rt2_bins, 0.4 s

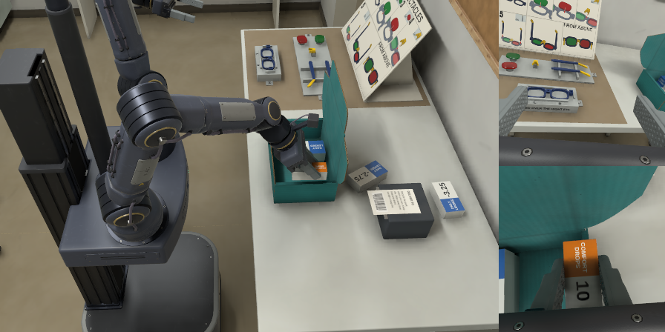R 513 -108 120, 60 -2 -80, -3 -100 0, 32. L 208 472 228, 95 -20 -24, -17 -97 14, 110. Base. Camera 324 -942 1025, 2 68 -73, 100 -4 -1

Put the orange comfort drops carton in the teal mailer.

0 136 174 123 128 129 133 203 128 128 128 128 128 128 0 128 128 128
